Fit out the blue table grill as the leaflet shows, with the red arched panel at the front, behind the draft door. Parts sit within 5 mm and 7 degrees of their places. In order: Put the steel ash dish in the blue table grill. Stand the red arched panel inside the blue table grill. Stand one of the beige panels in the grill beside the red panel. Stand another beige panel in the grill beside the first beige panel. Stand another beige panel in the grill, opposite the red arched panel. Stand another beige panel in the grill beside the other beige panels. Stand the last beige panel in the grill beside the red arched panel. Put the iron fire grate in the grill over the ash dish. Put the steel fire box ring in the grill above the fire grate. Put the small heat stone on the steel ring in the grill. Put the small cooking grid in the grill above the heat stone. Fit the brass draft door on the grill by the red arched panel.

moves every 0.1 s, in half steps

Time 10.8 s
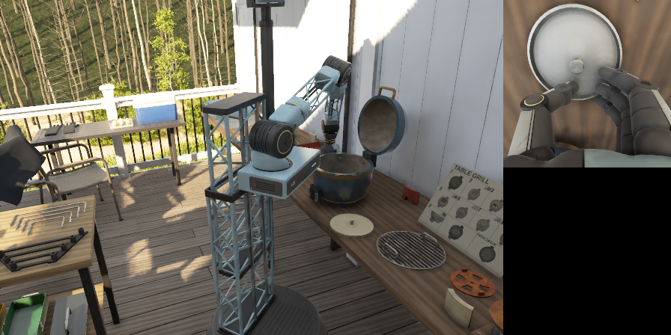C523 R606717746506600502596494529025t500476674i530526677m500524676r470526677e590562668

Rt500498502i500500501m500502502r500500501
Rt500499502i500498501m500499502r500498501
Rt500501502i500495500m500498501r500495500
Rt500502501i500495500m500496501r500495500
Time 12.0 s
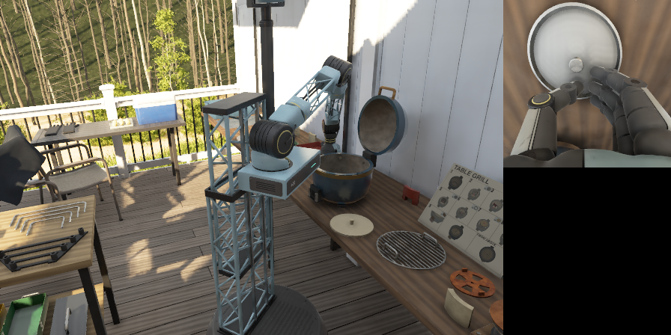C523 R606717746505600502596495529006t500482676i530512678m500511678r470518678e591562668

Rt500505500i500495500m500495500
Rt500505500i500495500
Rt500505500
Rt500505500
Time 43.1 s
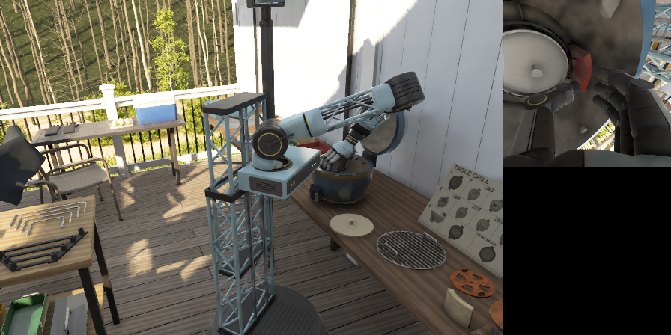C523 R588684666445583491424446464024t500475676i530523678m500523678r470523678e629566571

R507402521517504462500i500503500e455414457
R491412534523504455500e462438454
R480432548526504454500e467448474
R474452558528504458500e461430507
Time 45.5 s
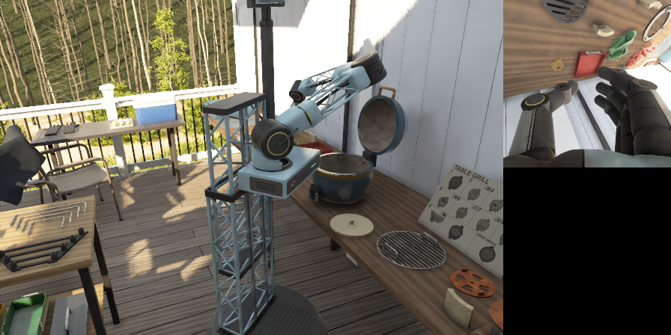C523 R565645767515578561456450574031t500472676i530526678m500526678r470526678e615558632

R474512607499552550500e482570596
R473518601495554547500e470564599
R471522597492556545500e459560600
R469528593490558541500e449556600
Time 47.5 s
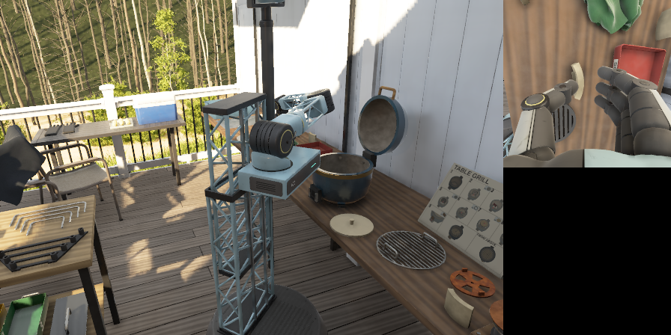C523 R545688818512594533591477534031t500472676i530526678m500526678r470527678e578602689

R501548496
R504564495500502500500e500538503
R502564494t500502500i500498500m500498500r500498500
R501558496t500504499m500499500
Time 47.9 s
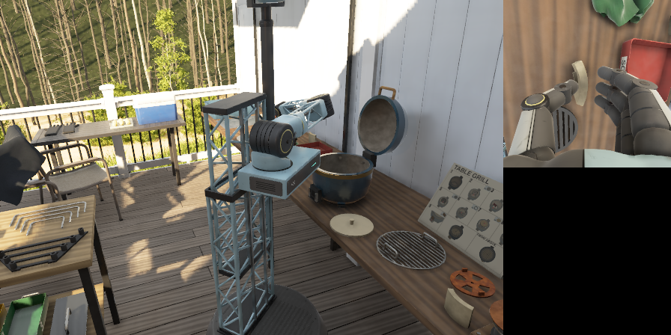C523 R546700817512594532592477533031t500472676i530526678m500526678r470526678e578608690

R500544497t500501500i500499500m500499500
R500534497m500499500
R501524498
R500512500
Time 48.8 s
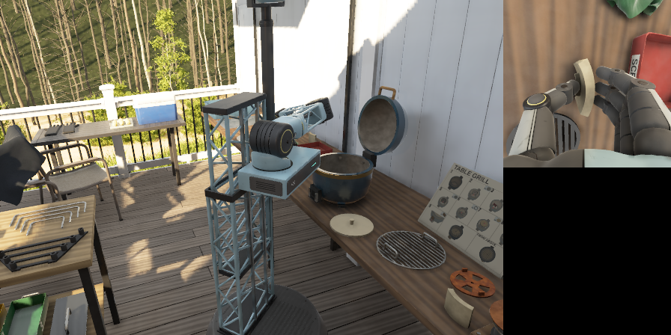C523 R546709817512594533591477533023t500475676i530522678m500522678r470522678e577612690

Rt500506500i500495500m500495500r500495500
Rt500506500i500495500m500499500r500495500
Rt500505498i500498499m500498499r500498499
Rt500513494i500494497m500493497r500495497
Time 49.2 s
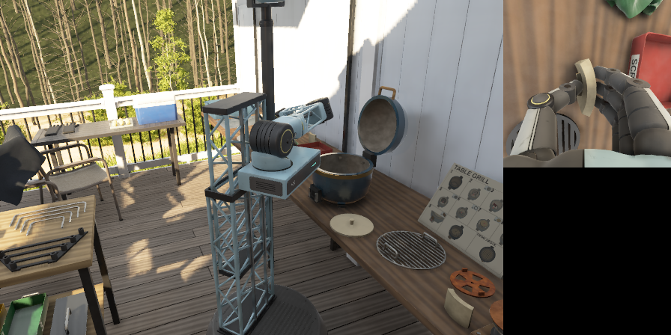C523 R546709817512594533592477533016t500480676i530517678m500520678r470516678e577612690

Rt500520491i500491496m500488496r500491496
R498494499
R500482500t500519491i500491497m500488496r500492497
R500462500t500518491i500492497e505482497
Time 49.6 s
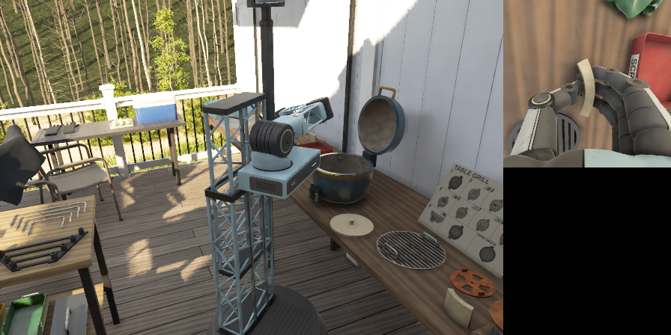C523 R546707817512594533592477533010t500484674i530514676m500518677r470514676e577611690

R500440500i500491497m500488496r500491497e508472493
R500434500i500492497r500492497e508468493
R498444499t500518492i500492498e505476497
R500462500e502478497
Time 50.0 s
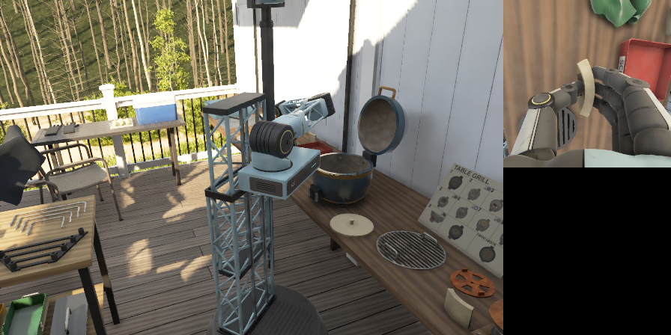C523 R546695817512594533592476533010t500484674i530514677m500517677r470514676e579605689

hold
R500496500t500517493i500493498m500489497r500493498
Rt500516493i500494498m500490497
Rr500494498
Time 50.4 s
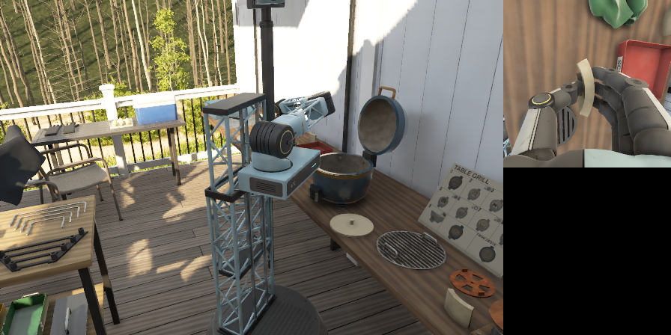C523 R546694817512594533591477533010t500483675i530514677m500517678r470514677e579604689

Rt500514494m500491497
R501494498t500513494i500495498r500495498
R509474492502498494500m500492497
R522450482502492488500i500496498
R543436465495470481500t500512495r500496499e536450470
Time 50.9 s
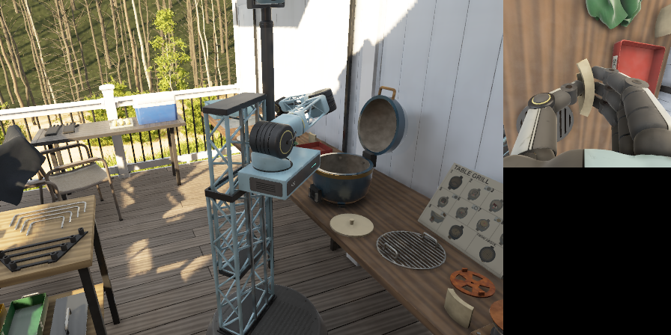C523 R547691816515593534590474534011t500483675i530514677m500517678r470514677e581599687

R560438451487448474500e550454460
R573442438483436473500e560450448
R576446427480434474500e561446439
R578448419479432475500e562450435
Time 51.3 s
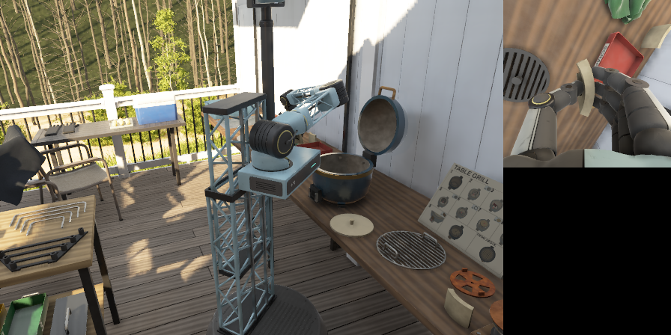C523 R561678805519593532565464567011t500483675i530514677m500517678r470514677e593588676

R577452413476432476500e559450429
R578456409475432477500e556452427
R574458403473432479500e554454423
R571460398474432482500e551456420
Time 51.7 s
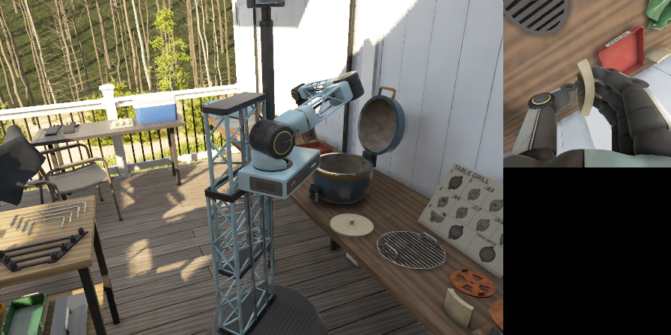C523 R579667783521594525510472595011t500483675i530514677m500517678r470514677e606578660

R568462396474432482500e546456417
R563466392472432483500e543462414
R560466389471432485500e540466414
R557468387470432486500e536468413
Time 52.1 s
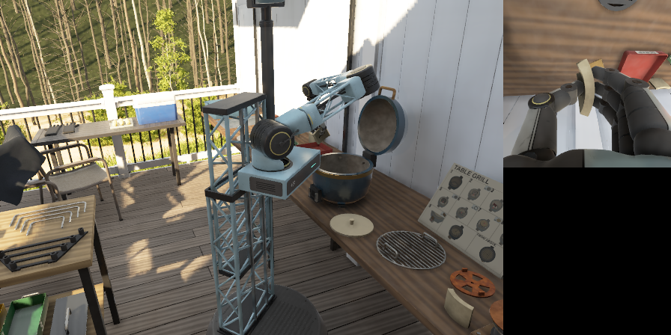C523 R593660760522596518459492591011t500483675i530514677m500517678r470514677e615569641

R553470386472432488500e531470412
R547474384470432489500e527470412
R542474383469430491500t500513495i500495499m500491497r500494498e523472411
R535478379468430495500e520476411
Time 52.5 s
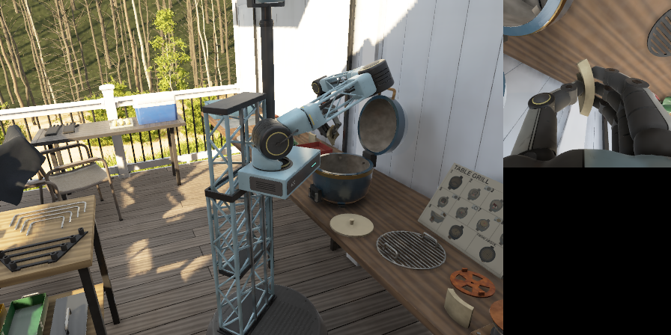C523 R603654735523597510420513558011t500483675i530514677m500517678r470514677e622563621

R530478378468432495500e515478410
R525480379468432498500e513480413
R519482380467432499500t500512495r500495498e509484415
R514486380468432502500t500511495i500496498e506486418
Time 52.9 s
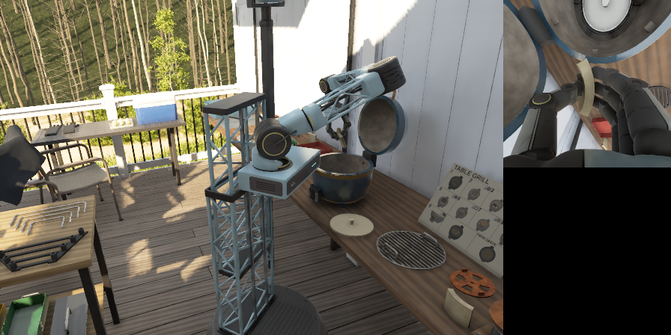C523 R609650709522598499403522507011t500483675i530514677m500517678r470514677e625559601

R507488383468432505500m500492498e505490420
R499490382467432507500t500510496r500496499e501492424
R494494383465432508500e501496429
R487498388466434511500i500496499e501502434
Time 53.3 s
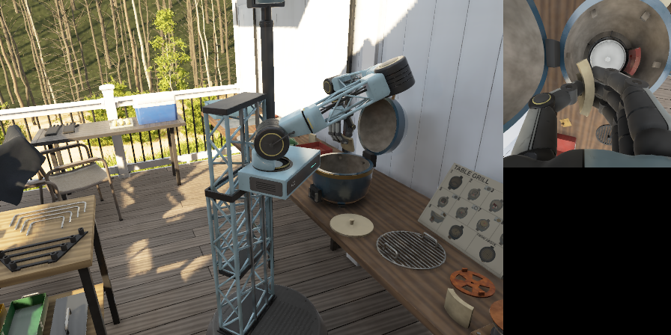C523 R609649684521597488412513455011t500483675i530514677m500517678r470514677e625557583

R482500394465434515500e503506441
R477506400465434518500e503510451
R472510406465436521500e504514463
R471516418464438523500t500509496i500497498m500493497e508522481
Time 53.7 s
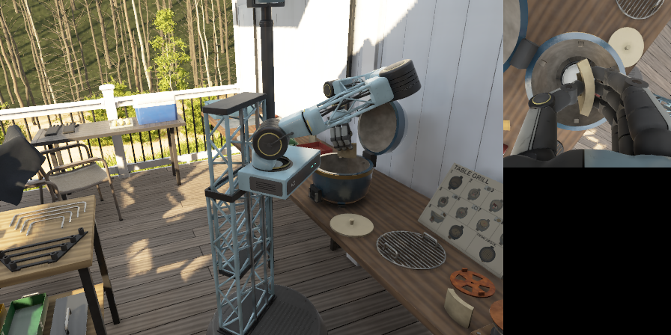C523 R605650662518595474444488418011t500483675i530514677m500517678r470514678e626559572

R473524435464442525500i500497499e512528502
R480542461471454523500r500496499e517538521
R488558483478470518500e521542532
R494572495487486510500e522550533
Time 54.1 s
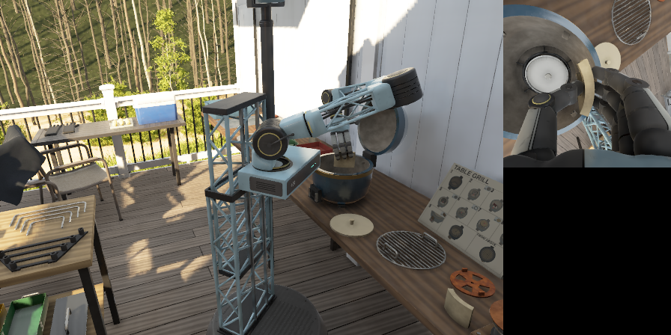C523 R601656652515591462476466409011t500483675i530514677m500517678r470514678e629566574

R497578500e520550523
R497562500e514540514
R498540499
R498516499
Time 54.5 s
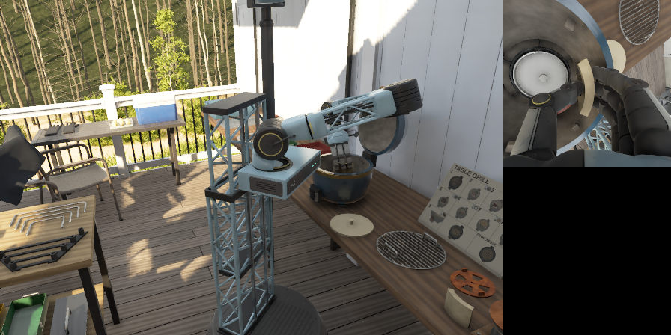C523 R600672652514590459480462410011t500483675i530514677m500517678r470514678e632575578

R498504499
hold
hold
R500520497502500504500
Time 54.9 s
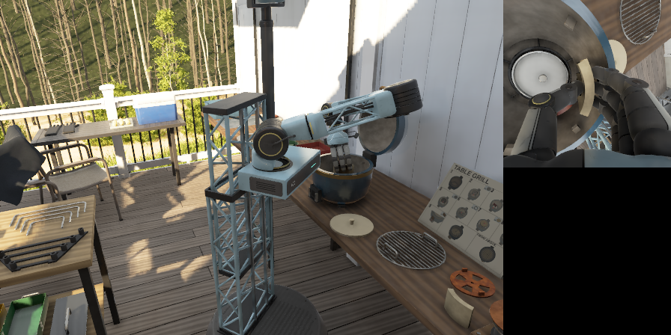C523 R600673651514590459480462410011t500483675i530514677m500517678r470514678e632575578

R501542496502500507500
R501554498498500506500e511540509
R500554503492500504500e511544532
R498552506490498503500e511542534
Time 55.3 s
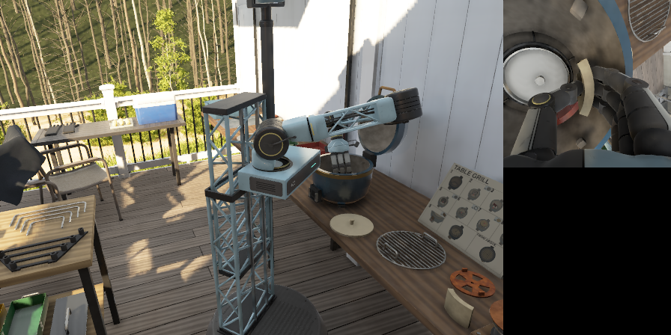C523 R600684652510589456481458411011t500483675i530514677m500517677r470513678e635583580

R499550502492498501500
R499544494496500499500
R500530497497500500500
R498526496
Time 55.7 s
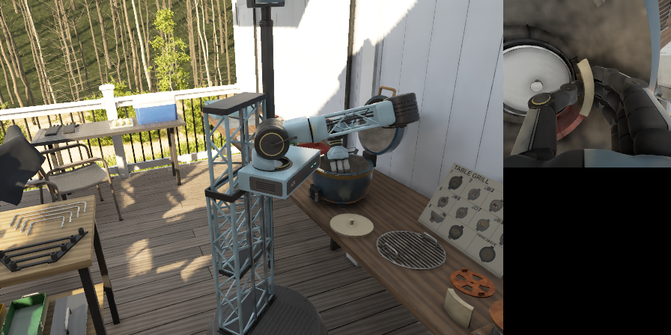C523 R600692652509587452482454413011t500483675i530514677m500517678r470513678e636589586

R498524496e503518500
R500520497501500498500e503518500
R498516499504500498500
R500512500505500497500
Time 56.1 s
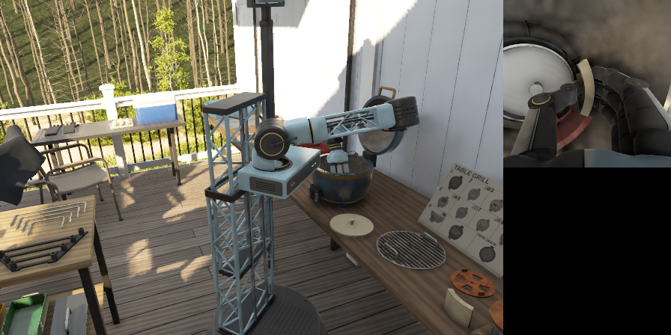C523 R600697652510588453482455412011t500483675i530514677m500517678r470514678e636592586

R499508502504500495500t500508497m500495499r500497499
R499506502t500503499i500499499m500498499r500499499
Rt500499500i500500499m500501500r500501500
Ri500501500
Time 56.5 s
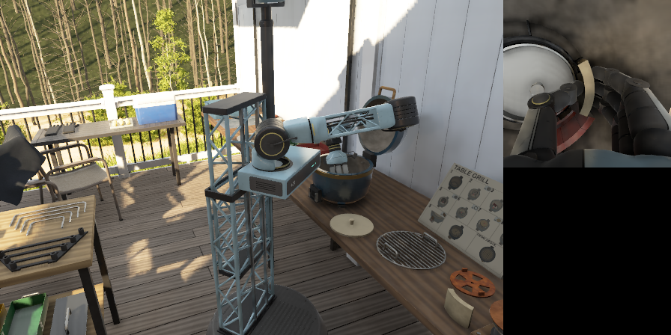C523 R600698652512588454481456412013t500482675i530515677m500519678r470515678e636592587

Rt500499500r500501500
Rt500499500i500501500m500501500r500501500
Rt500496500i500503500m500503500r500504500
Rt500495500i500503500m500504500
Rt500497500i500503500m500504500
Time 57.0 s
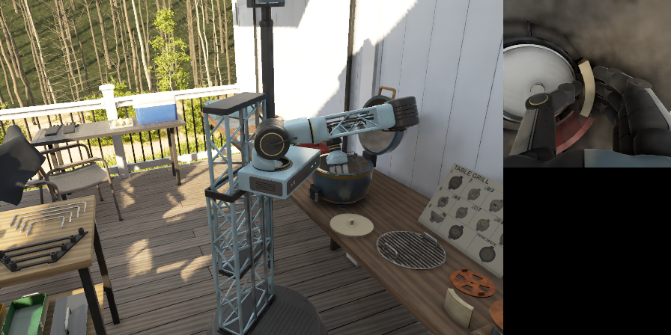C523 R600698652512588454481456412019t500478675i530518677m500521678r470518678e636593587

Rt500499500m500504500
R500498497500502500500m500504500
R498496496496504499500
R498496496491504498500
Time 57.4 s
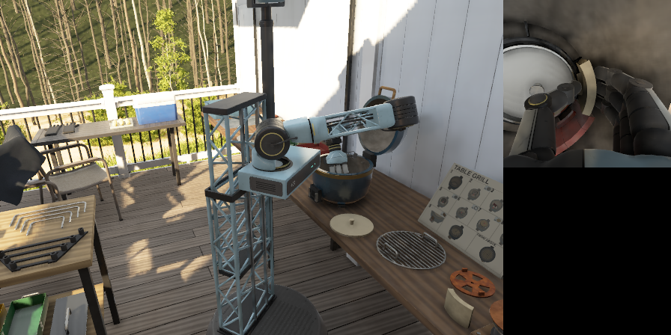C523 R600698652511587451479454414022t500477675i530519677m500523678r470519678e636592588

R499494494488506498500
R499494494484508498500e493478541
R499494494483510496500m500499500e489462552
R498492496481510498500m500499500e488468554
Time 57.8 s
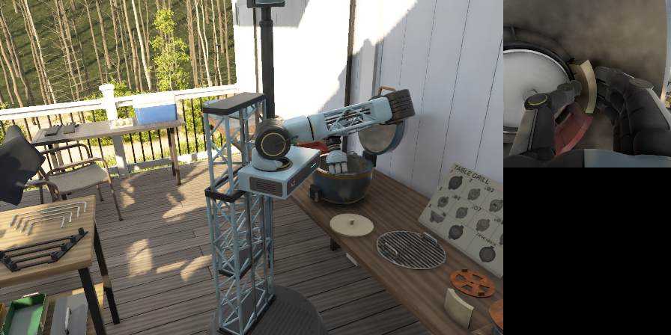C523 R600696650510580441473445421023t500477675i530519677m500524678r470519678e635588596

R499492492480508499500m500498500e487470551
R501490493482506501500m500497500e485464547
R502480501492502501500e487464526
R501474508501500498500t500503499m500496499
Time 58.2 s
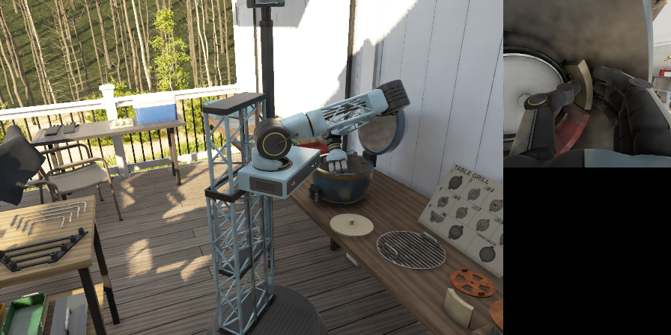C523 R600693650507574434471438427021t500477676i530519677m500521678r470520678e632581605

R501482506
Rt500501500
Rm500501500
R500500500502500501500i500501500r500501500
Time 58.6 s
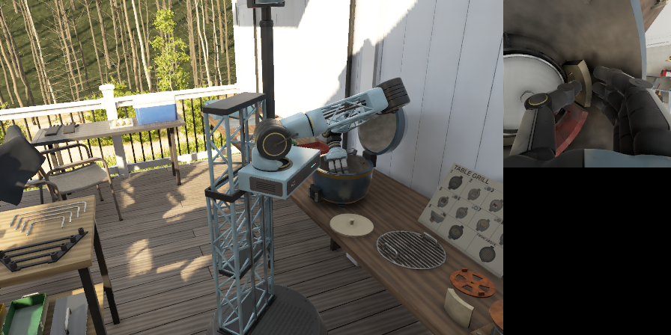C523 R600692651508575434470439427019t500478675i530519677m500520677r470520678e632579605

R500500500
R500496500t500499500i500502500m500502500r500502500
R501480508507498498500t500498500r500502500
R502460517515496497500i500502501m500503501r500502500
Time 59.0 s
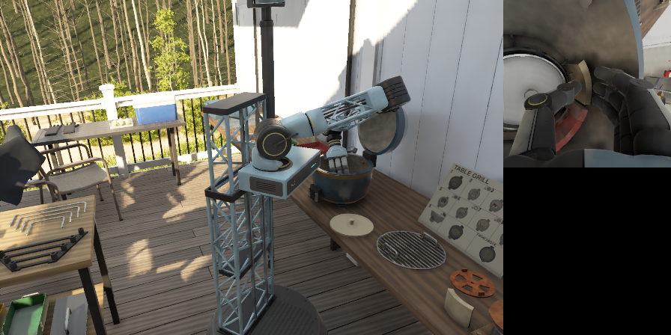C523 R600689652509578437470442424021t500477675i530521677m500522677r470522678e631577604

R502438520521494496500t500494501i500505501m500505501r500505500e490446458
R501424521522494497500i500505501e486442453
R502424520521494496500t500496500i500504500e483442453
R503434515515496497500e484452462
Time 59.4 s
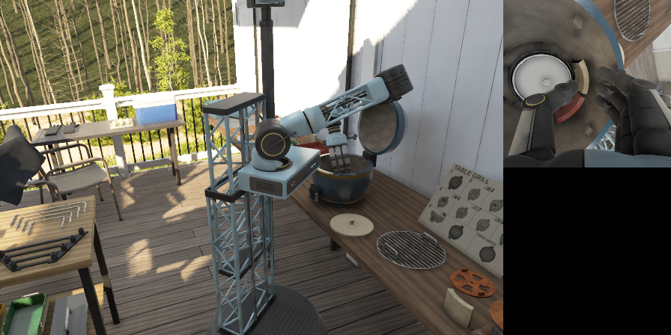C523 R601676656513585449472454415030t500472676i530525678m500526678r470526678e628565595

R501462508508498499500m500501500
hold
R500500500
hold
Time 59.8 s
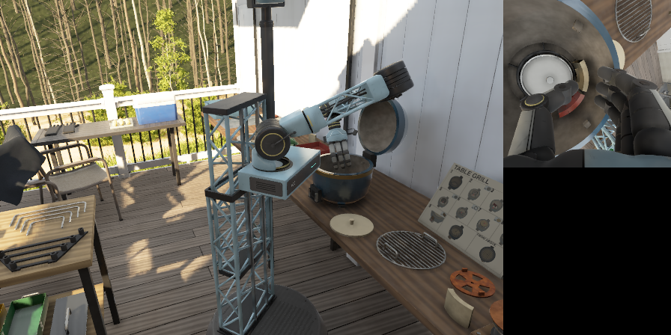C523 R601671658514587453473458414031t500472676i530526678m500526678r470526678e627562592

R501498498500502500500
R501488498501514496500
R505476497503528490500
R513460490508544483500
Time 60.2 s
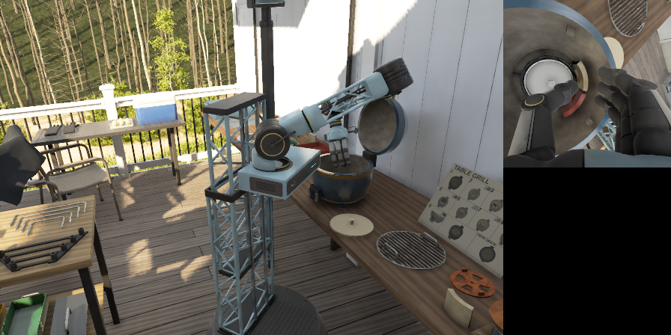C523 R602667657512587453459461418031t500472676i530526678m500526678r470526678e626559591

R522450482513556477500e477450451
R532444472518560474500e471444434
R539444467520562472500
R541446461522562472500
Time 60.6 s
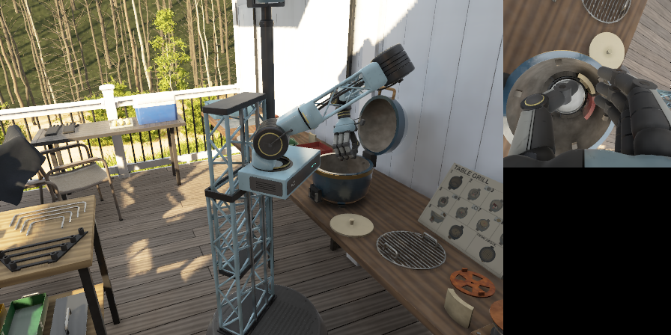C523 R609656651510591460420483442031t500472676i530526678m500526678r470526678e619546578

R542448457524562473500
R544452451525562472500e441440407
R545454447525562472500e437444409
R544458445525560472500e429446413
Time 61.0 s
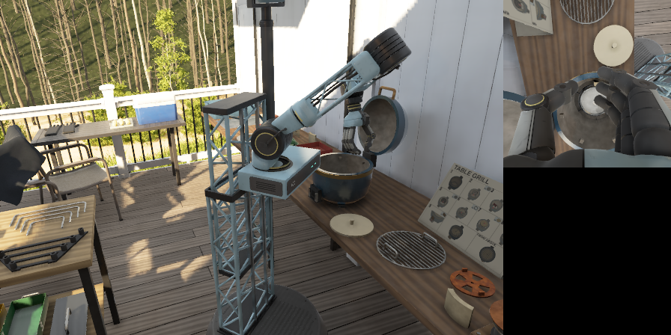C523 R618646641514595472402510484031t500472676i530526678m500526678r470526678e607532558

R543462442527560473500e424448419
R543466440526562474500e422452425
R543468437526562474500e420454431
R541470436527562476500e417460434
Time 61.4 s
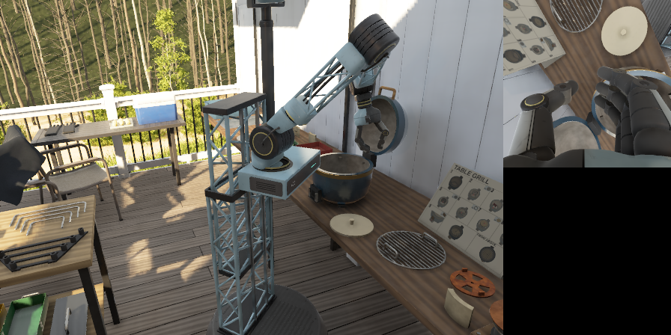C523 R628639628523596482410528533031t500472676i530526678m500526678r470526678e590522542

R539472432527562476500e415462440
R537478427526562477500e416466448
R537482427527562478500e420470456
R535484428527562478500e423472462
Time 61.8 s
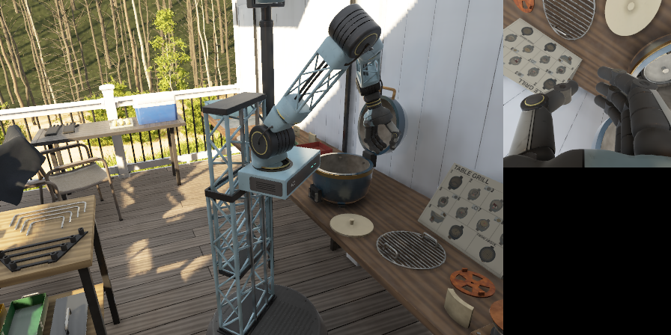C523 R635635615531594488436530571031t500472676i530526678m500526678r470526678e572515530

R533484424526564480500e426474471
R531490422528564481500e431478478
R530492421528564481500e435480482
R528494420527564483500e443482488
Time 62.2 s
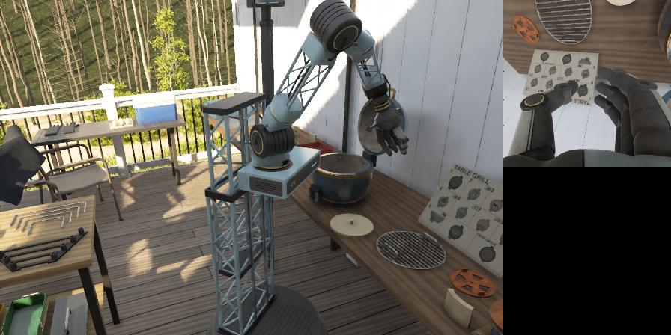C523 R643632596541591490488516598031t500472676i530526678m500526678r470526678e557510524

R526498419525566484500e449484493
R525502417527566486500
R523504416527566486500
R522506415527566486500
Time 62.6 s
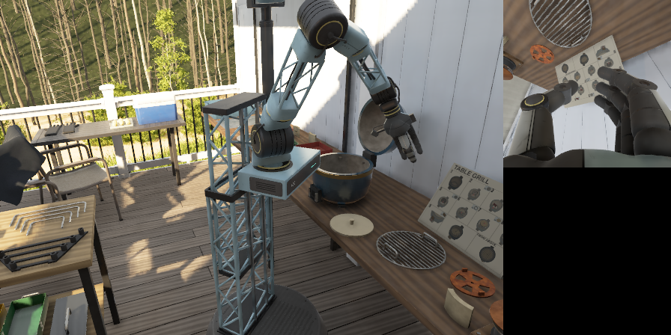C523 R648632580544589487531498595031t500472676i530526678m500526678r470526678e547507523

R519508415527566488500e477494494
R517512414526566490500e485500490
R515514420523562490500e491502493
R509508453513538493500e494500498
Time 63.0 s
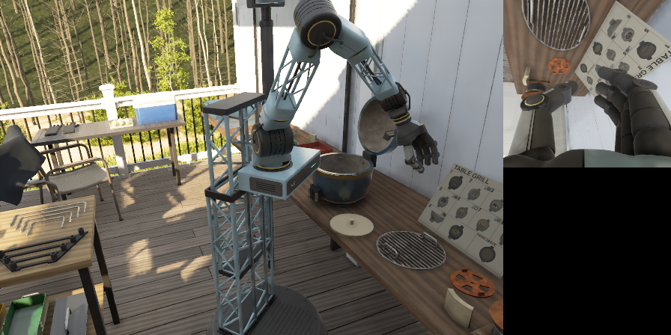C523 R652635561544588482573476564031t500472676i530526678m500526678r470526678e543507521

R501502486504514498500e499498502
R498500499
hold
R502500494501504498500
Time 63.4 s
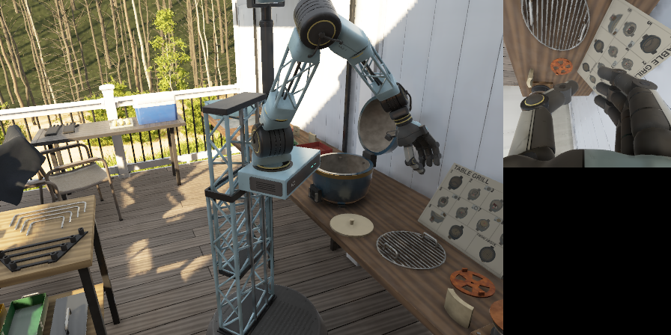C523 R652635560544588482575475562031t500472676i530526678m500526678r470526678e543506522

R505508465511526496500
R510516433519552495500
R510522416523566493500e505512481
R510524413523568493500
